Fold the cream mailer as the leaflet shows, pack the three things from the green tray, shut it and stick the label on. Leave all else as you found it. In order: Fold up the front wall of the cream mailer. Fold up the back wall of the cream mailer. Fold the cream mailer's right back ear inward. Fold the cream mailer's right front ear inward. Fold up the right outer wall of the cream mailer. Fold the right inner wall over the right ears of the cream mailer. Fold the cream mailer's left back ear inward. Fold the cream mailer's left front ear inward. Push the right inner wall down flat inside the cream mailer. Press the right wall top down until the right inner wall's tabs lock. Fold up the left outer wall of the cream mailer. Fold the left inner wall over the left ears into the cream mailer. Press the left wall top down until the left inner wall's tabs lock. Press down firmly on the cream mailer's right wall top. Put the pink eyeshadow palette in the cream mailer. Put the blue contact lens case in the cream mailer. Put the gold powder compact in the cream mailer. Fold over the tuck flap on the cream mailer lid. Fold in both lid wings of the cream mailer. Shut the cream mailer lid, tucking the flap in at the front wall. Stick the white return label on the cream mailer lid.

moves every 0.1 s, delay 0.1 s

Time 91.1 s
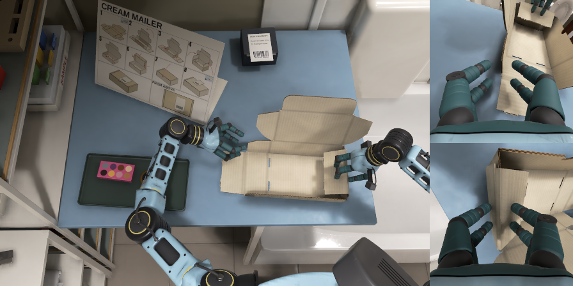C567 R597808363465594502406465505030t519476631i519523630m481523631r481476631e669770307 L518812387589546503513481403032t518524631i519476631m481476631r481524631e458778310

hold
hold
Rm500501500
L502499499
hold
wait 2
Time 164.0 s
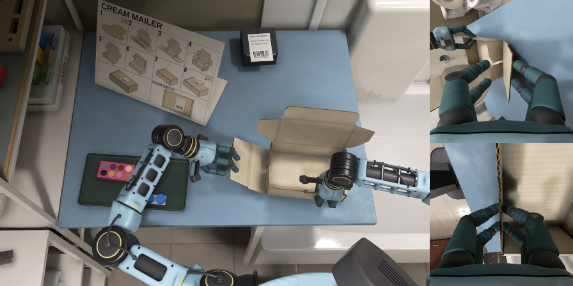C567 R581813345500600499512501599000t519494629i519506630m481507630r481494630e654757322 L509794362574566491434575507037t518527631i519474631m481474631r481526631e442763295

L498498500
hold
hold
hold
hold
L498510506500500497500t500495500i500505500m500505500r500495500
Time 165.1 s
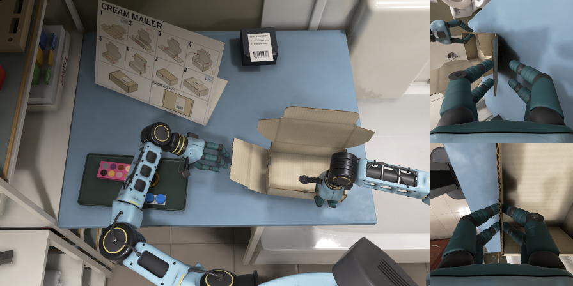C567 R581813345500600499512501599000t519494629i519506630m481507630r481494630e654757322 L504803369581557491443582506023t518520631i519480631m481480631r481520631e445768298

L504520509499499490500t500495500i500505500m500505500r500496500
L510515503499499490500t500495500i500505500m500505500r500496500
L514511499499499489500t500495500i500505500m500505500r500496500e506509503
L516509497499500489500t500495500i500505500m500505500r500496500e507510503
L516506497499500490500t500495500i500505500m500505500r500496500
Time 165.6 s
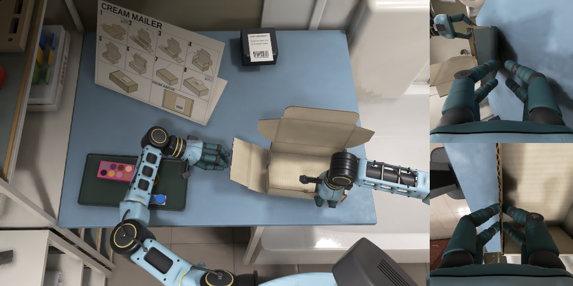C567 R581813345500600499512501599000t519494629i519506630m481507630r481494630e654757322 L506811372590543490457590505008t518512631i519487631m481487631r481515631e450775301

L514504497499500492500t500495500i500505500m500505500r500496500
L510501498t500495500i500505500m500505500r500496500
Lt500496500i500505500m500505500r500496500
Lm500504500r500496500
Lr500496500
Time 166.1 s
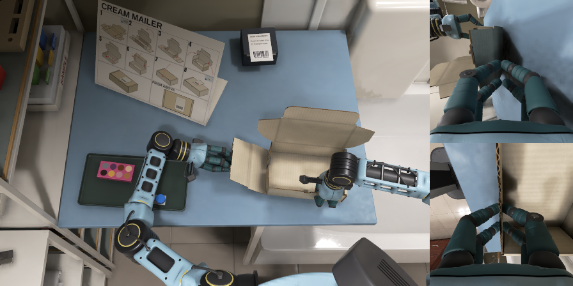C567 R581813345500600499512501599000t519494629i519506630m481507630r481494630e654757322 L511812371593534490466594504000t518506632i519493632m481494631r481509631e452778302

Lt500495498i500507497m500504498r500496498
Li500508497m500505498r500496498
Li500507497r500496498
Rt500519490r500531478 Li500507497m500505498
L505494499t500497498i500505497m500503498r500497498
L510485498t500505500i500497499m500495500r500504500
L516478498t500514499i500488499m500487500r500511500
L520474497500500501500t500515500i500486500m500484501r500513501
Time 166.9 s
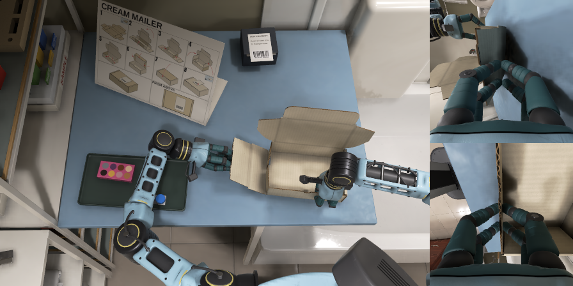C567 R581813345500600499512501599000t519494630i519506630m481507630r481494630e654757322 L513809371593535490466594504000t518508631i519492631m481493631r481510630e452778301

L525474497500500502500m500488500
L529476496501500504500m500493500r500505500
L532479495501500506500
L535482495501500508500
L536486495501500510500e503490511
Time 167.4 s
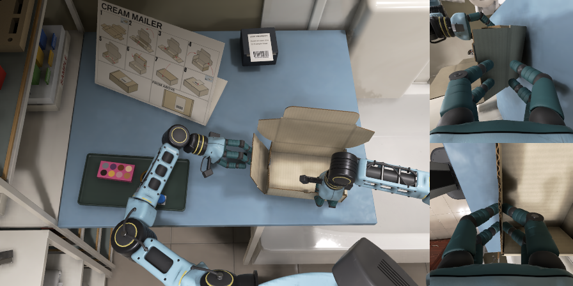C567 R581813345500600499512501599000t519494630i519506630m481507630r481494630e654757322 L523800370592539490461592504026t518521631i519480631m481480631r481521631e451775302

L537490495502500512500e506491514
L532495495502500514500
L524500496502500515500m500498500
L516505497502500516500
L513509498502500515500
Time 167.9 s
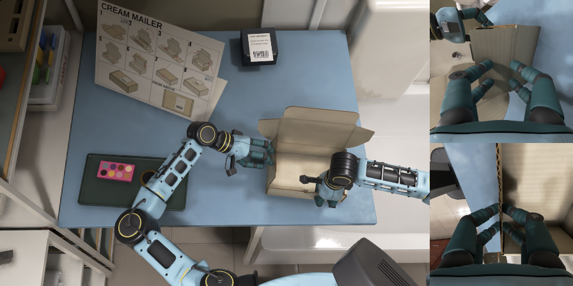C567 R581813345500600499512501599000t519494630i519506630m481507630r481494630e654757322 L537797368581558491443582506026t518521631i519479631m481479631r481521631e453771307

L512511498502500516500
L512513498502500519500
L510512498502500520500
L507509499502500518500
L505507499502500515500m500501500
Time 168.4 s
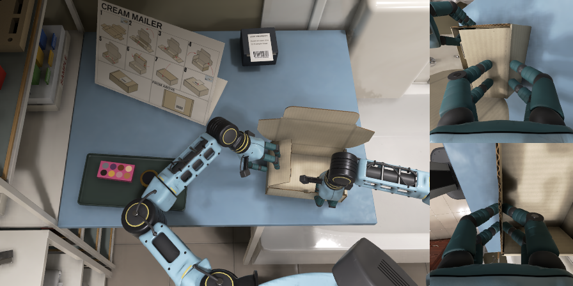C567 R581813345500600499512501599000t519494630i519506630m481507630r481494630e654757322 L541802368563577493423564508028t518521631i519477631m481477631r481521631e457769313

L505506499502500514500i500502499
L504506499502500513500
L503506499502500513500i500503499
L501506499502500513500
L500506499502500513500m500502500
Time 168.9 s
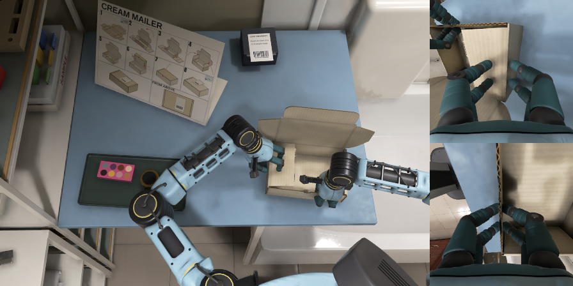C567 R581813345500600499512501599000t519494630i519506630m481507630r481494630e654757322 L542805368546588495412547509028t518521631i519477631m481477631r481521631e461766318

L501509499502500515500i500503500
L503513499502500518500m500503500e519491515
L505517499502500521500
L505518499502500521500
L504517499502500517500
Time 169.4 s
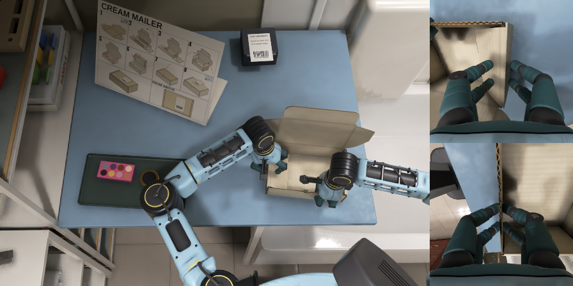C567 R581813345500600499512501599000t519494630i519506630m481507630r481494630e654757322 L543809368523597498403523510026t518521631i519479631m481479631r481521631e468763323

L502511499502500510500
L500505499501500505500
hold
hold
hold
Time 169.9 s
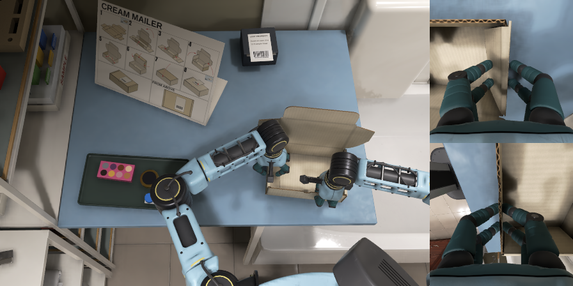C567 R581813345500600499512501599000t519494630i519506630m481507630r481494630e654757322 L543813368510599499401510511027t518521631i519479631m481479631r481521631e474762327

L500501499500500503500t500494500i500501500m500501500r500495500
L500501499501500505500i500501500
L500501499501500507500t500494500i500501500m500501500
L500501499501500506500t500500499i500501500r500495500
L500501499500500505500t500494498i500508498m500508498r500493498
L499501500500500504500t500485494i500522492m500522492r500481492
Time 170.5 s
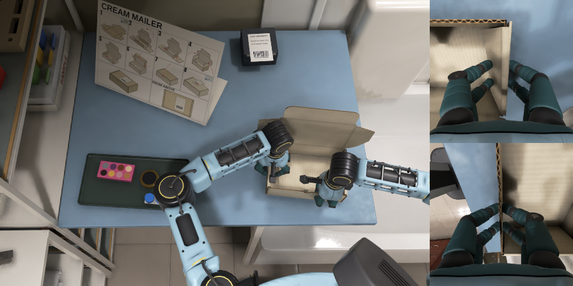C567 R581813345500600499512501599000t519494630i519506630m481507630r481494630e654757322 L543813368503600500401503511022t518517632i519479631m481479631r481517631e476761328

L499501500t500478490i500532484m500532484r500470483
L499500499t500479489i500531483m500531483r500470482
hold
Lt500481490
Li500527485m500527485
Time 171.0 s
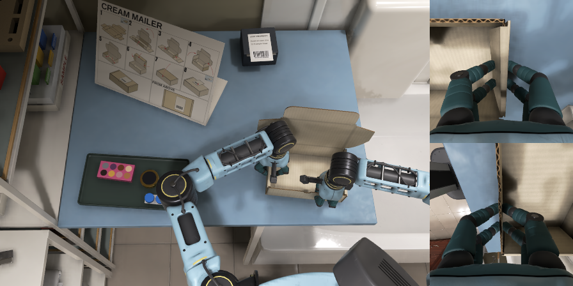C567 R581813345500600499512501599000t519494630i519506630m481507630r481494630e654757322 L543813368500600500401500511010t518512629i519485629m481486629r481512630e477761329

Li500521489m500521489r500475485
hold
hold
L502499499t500492497i500511495m500511495r500487494
L503500499t500501500i500500499m500500499r500501500
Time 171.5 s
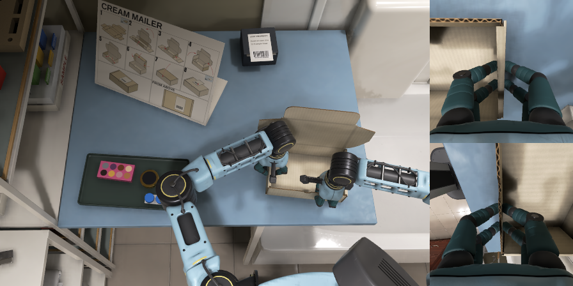C567 R581813345500600499512501599000t519494630i519506630m481507630r481494630e654757322 L542814368500600500401500510003t518509628i519490628m481490628r481509628e477761329

Lt500502500i500498500m500498500r500502500
L502500499t500504500i500496500m500496500r500504500
L502500499t500508500i500491501m500492501r500508500
Lt500511501i500491502m500491502r500511501
L502500499t500509501i500493502m500492502
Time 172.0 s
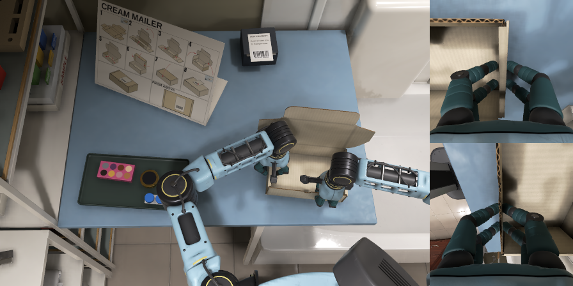C567 R582813345500600499512501599000t519494630i519506630m481507630r481494630e654757322 L543814368500600500401500511014t518515629i519485628m481485628r481515629e477761329

L502499499t500505502i500495502m500495502r500505502
L502498499m500497501r500502501
L502498499m500498501
hold
hold
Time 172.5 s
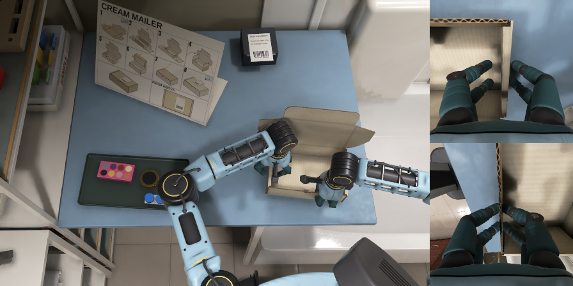C567 R582813345500600499512501599000t519494630i519506630m481507630r481494630e654757322 L544814368500600500401500511030t518524631i519477631m481478631r481523631e478761329

Li500499500m500499500
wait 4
L499499500
hold
hold
hold
L499494499
L499487500
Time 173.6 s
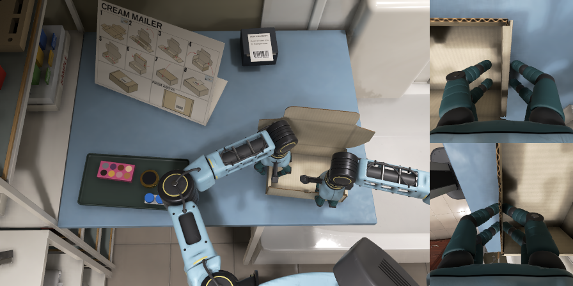C567 R582813345500600499512501599000t519494630i519506630m481507630r481494630e654757322 L544813368500600500401500511031t518524631i519476631m481476631r481523631e478761329

L498477500
L498471500
L497471499
L498475500
L498484500
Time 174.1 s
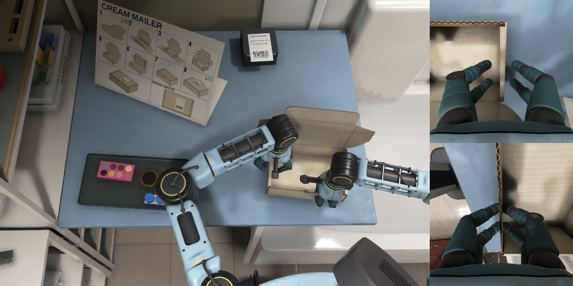C567 R582813345500600499512501599000t519494630i519506630m481507630r481494630e654757322 L543804368500600500401500511031t518524631i519476631m481476631r481523631e477757329

hold
hold
hold
Lt500495500i500504500m500505500r500496500
L500499499
L499499499t500495500i500504500r500496500
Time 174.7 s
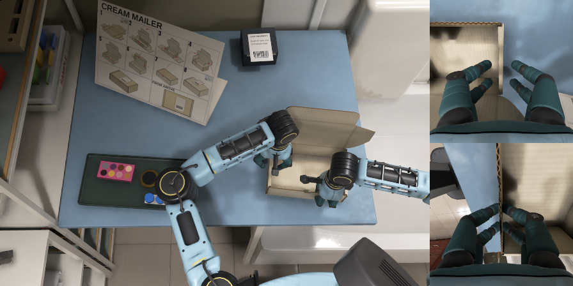C567 R582813345500600499512501599000t519494630i519506630m481507630r481494630e654757322 L542800368500600500401500511030t518523631i519477631m481477631r481523631e477756329

L498500499t500495500i500504500m500505500r500496500
L498501500t500495500i500504500m500505500r500496500
L499502500t500495500i500504500m500505500r500496500
L500503499t500495500i500504500m500505500r500496500
L500504499t500495500i500504500m500505500r500496500
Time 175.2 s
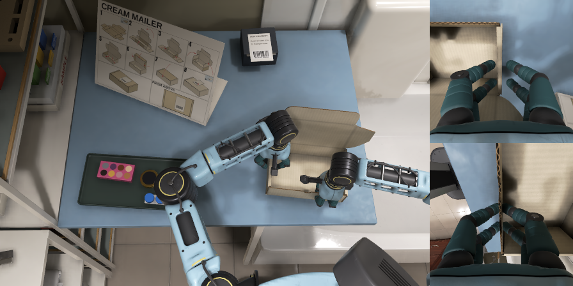C567 R582813345500600499512501599000t519494630i519506630m481507630r481494630e654757322 L542800368500600500401500511015t518515631i519483631m481485631r481517631e477756329

L500505499t500495500i500504500m500505500r500496500
L500505499t500495500i500504500m500505500r500496500
L500506499t500495500i500504500m500505500r500496500
L500506499t500496500i500504500m500505500r500496500
L500507499i500504500m500504500r500496500
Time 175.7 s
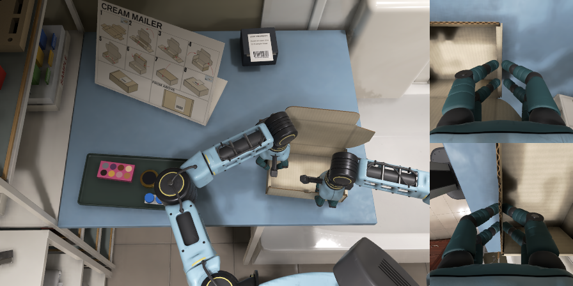C567 R582813345500600499512501599000t519494630i519506630m481507630r481494630e654757322 L542803368500600500401500511002t518507631i519489631m481492631r481511631e477757329

L500508499i500504500m500503500r500496500
L499510499i500502500r500501500
L498512500t500493497i500508497m500507497r500492497
L497514500i500508496r500492496
L497515500
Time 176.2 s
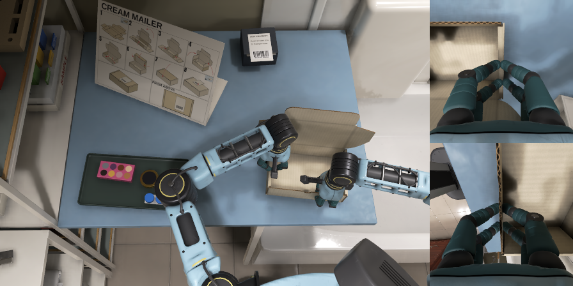C567 R582813345500600499512501599000t519494630i519506630m481507630r481494630e654757322 L542804368500600501401500511000t518505631i519492631m481495630r481509631e476758329

L498516500
L498516500i500507497
hold
Li500509496m500508498r500493497
Lt500494498i500510496m500510497r500491496
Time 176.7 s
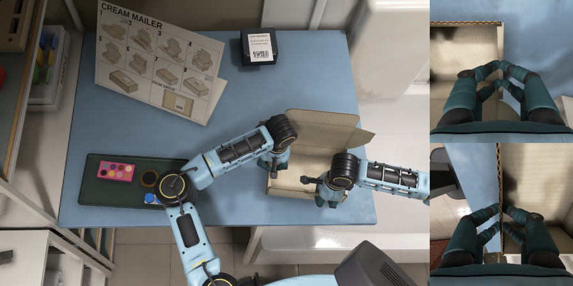C567 R582813345500600499512501599000t519494630i519506630m481507630r481494630e654757322 L542804368500600501401500511000t518503630i519491631m481495629r481507630e477758329

Lt500493497i500512495m500511496r500490495
hold
L498515501t500492497i500513494m500512496r500489495
L498509500t500496498i500509496m500508498r500492497
L498503499t500503500i500502498m500500501r500500499e499498500
Rt499519489i500469479 L499497499t500507501i500497500m500494502r500504501e498493500
L499489499t500507502i500497501m500493503r500504501e500492501
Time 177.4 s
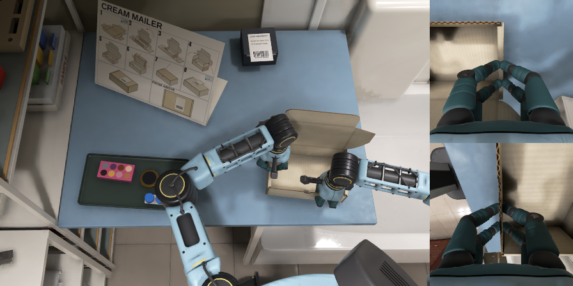C567 R582813345500600499512501599000t519494630i519506630m481507630r481494630e654757322 L542804368500600501401500511000t518505630i519492630m481495629r481508630e477758329

L501481499t500505501i500497501m500492502
R501502499500500500500 L504477498m500496501
L503483498m500499500
Lr500501500
hold
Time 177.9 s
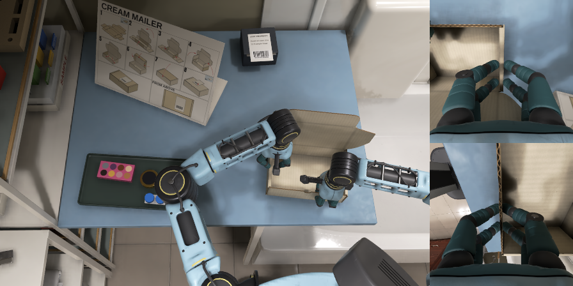C567 R582813345500600499512501599000t518494630i519506630m481507630r481494630e654757322 L542797368500600500401500511007t518511631i519489631m481488631r481511631e477754330

hold
hold
R497501504502498500500 L496500505500499500500
R493500509503497500500 L491500511500497500500
R489500516503496500500 L486500515500496500500
R487500520502495500500 L484500515500496500500
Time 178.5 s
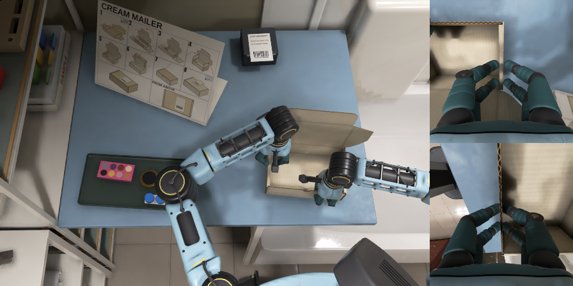C567 R580813347500600501510499600000t518494630i519506630m481507630r481494630e653757322 L541797370500600500400500509007t518511631i519489631m481488631r481512631e477754330

R486500522501495500500 L484500515500496500500
R487500522501495500500 L485500515500496500500
R488500522501496500500 L485500515501496500500
R489500521501496500500 L486500514501496500500
R492500514 L491500510
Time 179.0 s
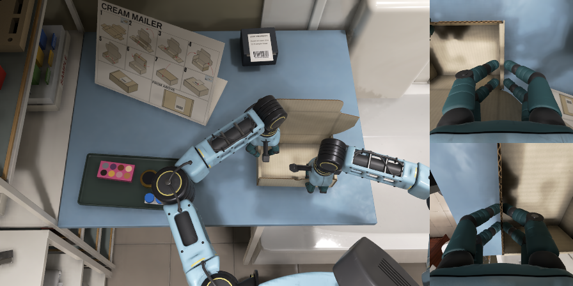C567 R575813357500600501503499600000t518494630i519506630m481507630r481494630e645757326 L534797377500600500400500502007t518511631i519489631m481488631r481512631e476754329

R495500507 L496500504
hold
hold
hold
L500499499
Rt500515492i500476486m500477487r500524485
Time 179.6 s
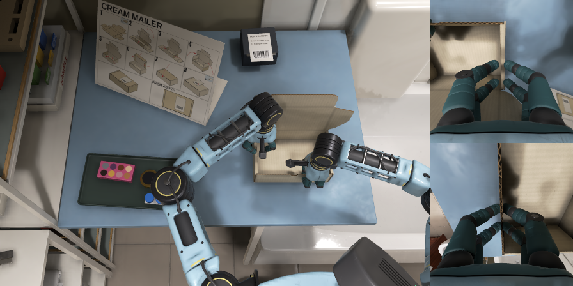C567 R573813360500600502501498600000t518494630i519506630m481507630r481495630e642757327 L532797379500600500400500501007t518511631i519489631m481488631r481512631e475754329

Rt500505498i500491496m500492496r500509496
Rt500499500i500501500m500501500r500499500
Rt500497500i500503500m500503500r500497500
Rt500495500i500505500m500504500r500495500
Rt500488500i500512500m500511500r500487500
Rt500490501
Ri500507500m500506501r500492500
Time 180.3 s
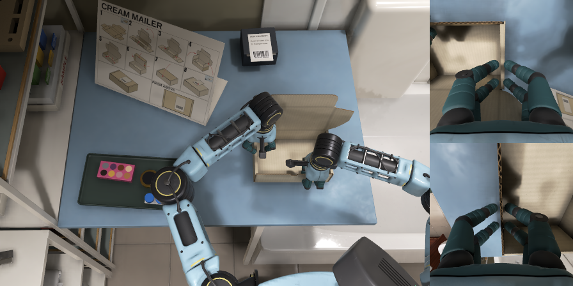C567 R573813360500600502501498600015t518484630i519515631m481515630r481486631e642757327 L532797379500600500400500501007t518511631i519489631m481488631r481512631e475753329

hold
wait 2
R501499499
R501497499
R500492499m500501500
R500486499
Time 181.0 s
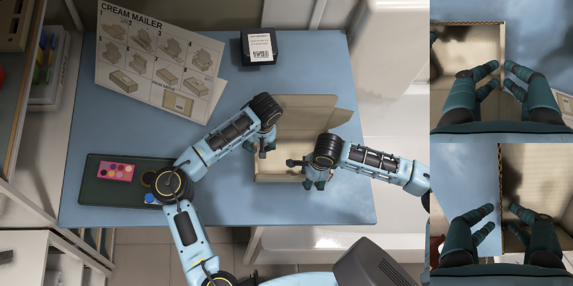C567 R573813360500600502501498600023t518480631i519520631m481519631r481480631e642757327 L532797379500600500400500501007t518511631i519489631m481488631r481512631e475753329

R500475499
R500466499e500484501
R500463498e500481501
R501465499500497500500
R505477504499487500500
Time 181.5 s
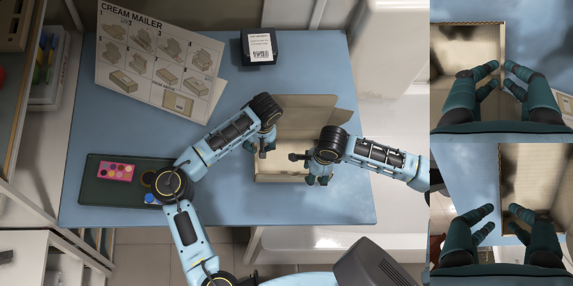C567 R573801360500600502501498600023t518480631i519520631m481520631r481480631e642752327 L532797379500600500400500501007t518511631i519489631m481488631r481512631e475753329

R509488509499475500500
R512497513499467500500
R513499513500464500500
R513500513500464499500
R513500513500464499500
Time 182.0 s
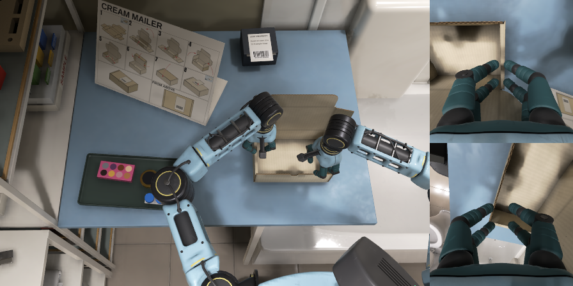C567 R577796365499600501461499592023t518480631i519520631m481520631r481480631e643749327 L532797379500600500400500501007t518511631i519489631m481488631r481512631e475754329

R512500514500464499500e501498500
R512499514500463500500e501498500
R513499514500463500500e501498500
R513500513500463500500e501500500
R513500513500463500500e500500501
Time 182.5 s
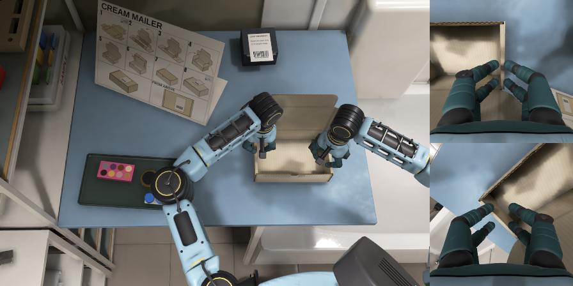C567 R582796372499600500418499557023t518480631i519520631m481520631r481480631e644749327 L532797379500600500400500501007t518511631i519489631m481488631r481512631e475753329

R513499513500463499500e499500500
R512499513500463499500e498499500
R511499512500465499500e498498500
R508499508500476500500
hold
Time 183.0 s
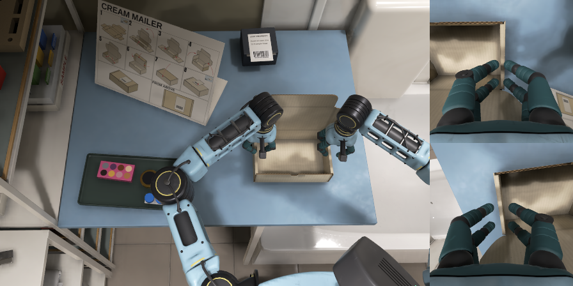C567 R588796378500600500400500505023t518480631i519520631m481520631r481480631e644748327 L532797379500600500400500501007t518511631i519489631m481488631r481512631e475753329

hold
hold
R500500499
Rt500505500i500495500m500495500r500504500
R501503499
R501505498t500505500i500495500m500495500r500504500
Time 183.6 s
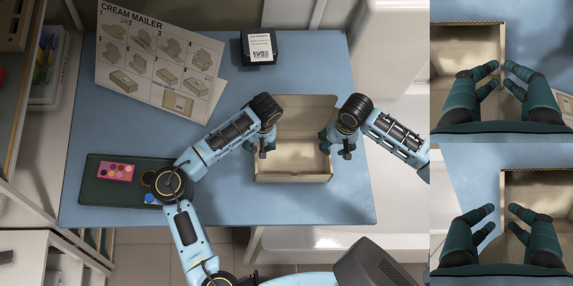C567 R588796378500600500400500500021t518481631i519519631m481519631r481481631e644748327 L532797379500600500400500501007t518511631i519489631m481488631r481512631e475753329

R502507498t500505500i500495500m500494500r500504500
R502508498t500505500i500495500m500495500r500504500
R501508499t500505500i500495500m500494500r500504500
R501507499t500505500i500495500m500494500r500504500
R500506499t500505500i500495500m500494500r500504500
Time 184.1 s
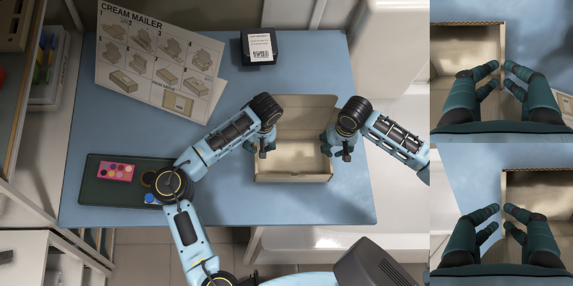C567 R589800378500600500400500500004t518490631i519510631m481510631r481488631e645750326 L532797379500600500400500501007t518511631i519489631m481488631r481512631e475753329

R500505498t500505500i500495500m500495500r500504500
R500505498i500496500r500504500
R501505499r500504501
R501506499r500505500
R501506499t500504499i500494498m500495498r500503499
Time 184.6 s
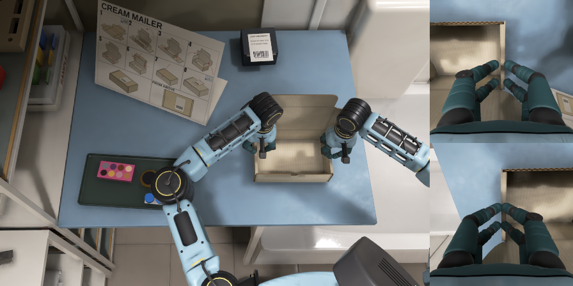C567 R589803378500600500400500500000t518494632i519507632m481506632r481492632e645751326 L532797379500600500400500501007t518511631i519489631m481488631r481512631e475753329

R500507499t500505498i500493497m500494497r500504497
R501510499t500504498m500495498
R502512499r500504498
R503513499t500505498i500493497m500495499r500506498
R503515499t500505498i500494498m500496500r500506498
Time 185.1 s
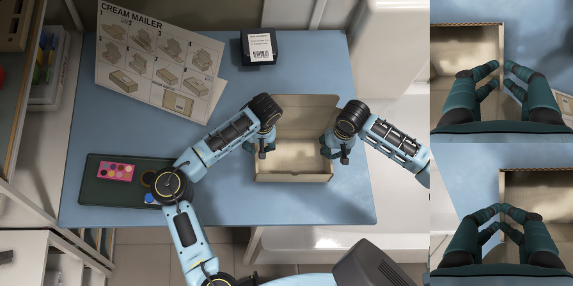C567 R588803378499600501400499499000t518494632i519506631m481502629r481490631e645752326 L532797379500600500400500501007t518511631i519489631m481488631r481512631e475753329

R502515499t500508497i500490496m500495499r500511496
R502516499
R501516499r500512495
hold
R501516499
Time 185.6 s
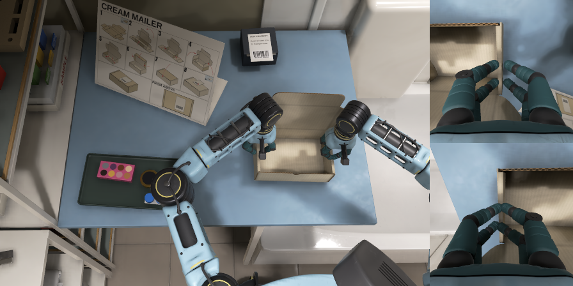C567 R589804378500600501400500499000t518495631i519506632m481499627r481489632e645752326 L532797379500600500400500501007t518511631i519489631m481488631r481512631e475753329

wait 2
R501512499
R501507499
R501502499
R501498499
R501493499
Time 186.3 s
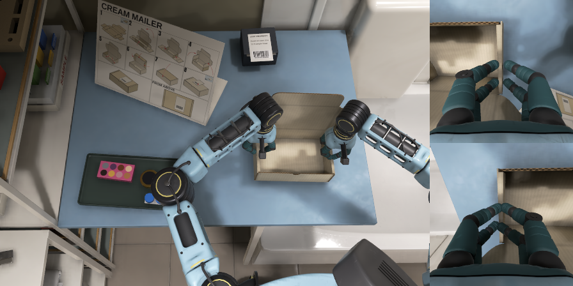C567 R589804378500600500400500499000t518495631i519507632m481499628r481489632e645752326 L532797379500600500400500501007t518511631i519489631m481488631r481512631e475754329

R501489499
R501484498t500506497i500490496m500496499r500511496
R500483498501502500500i500489495m500495498r500511495
R501487498501513499500t500507497m500494498r500512495
R502494498501524499500t500508496i500487494m500492496r500513494e500495501
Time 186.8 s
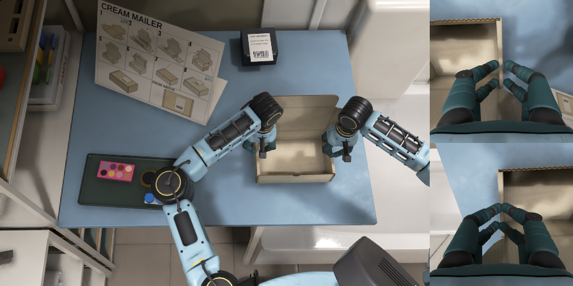C567 R589799378500600500400500500000t518495631i519507632m481502630r481490632e645750326 L532797379500600500400500501007t518511631i519489631m481488631r481512631e475753329

R502498497501533499500t500509495i500486493m500491495r500514493e500496500
R503499497502536499500i500485493m500490495r500515493
R503498497502536498500t500508496i500486493m500491495r500514493
R502498497502536498500t500503498i500494497m500498499r500506497
R502498497501536498500m500499499
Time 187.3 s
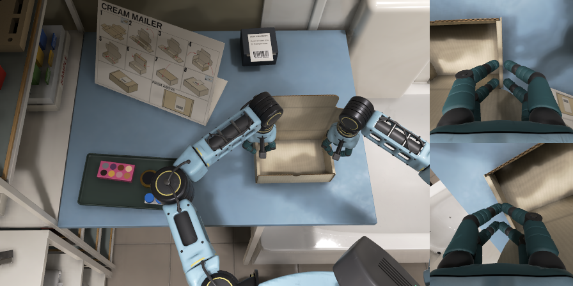C567 R590798378502600502410501544000t518495631i519506632m481501630r481490632e646749326 L532797379500600500400500501007t518511631i519489631m481488631r481512631e475753329

R502499497501536499500t500503498i500495497r500505497
R502499497502536499500e499498501 Le502501501
R502499497502536499500t500503499
R503498497502537498500
R503499497501537498500i500495498
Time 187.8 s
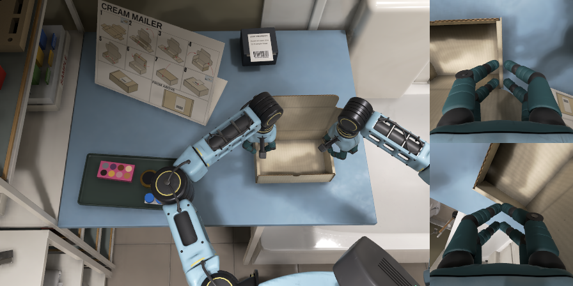C567 R591797377505600502447501585000t518494631i519507631m481503630r481491631e646748326 L532797379500600500400500501007t518511631i519489631m481488631r481512631e475753329

R502499498501536499500
R502499498502534499500m500498499
R502499498501524499500t500503498
R501499498i500496498
Rt500502499
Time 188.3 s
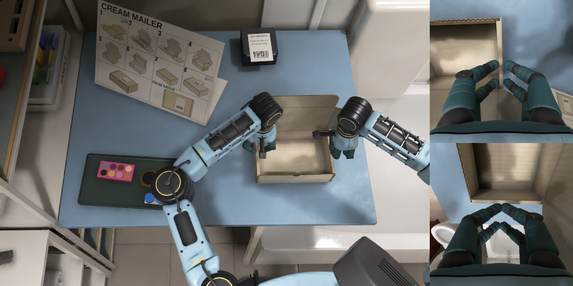C567 R592797376508600500494500600000t518494631i519507631m481504630r481491631e645749326 L532797379500600500400500501007t518511631i519489631m481488631r481512631e475753329

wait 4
R500499498
hold
hold
hold
R501504503501499500500
R502509506500498500500
R502512505500498500500
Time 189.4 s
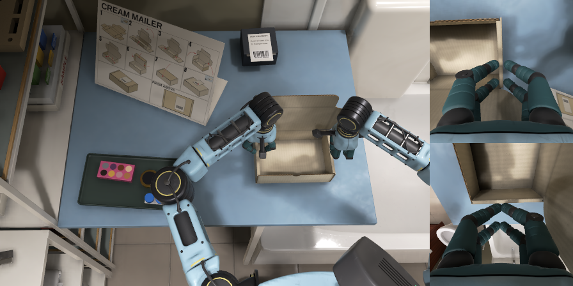C567 R592797376508600500499500600000t518494631i519507631m481504630r481491631e645749326 L532797379500600500400500501007t518511631i519489631m481488631r481512631e475753329

R502511502e499501501
R501510499
R501508498
R500507499i500497498
R500507499
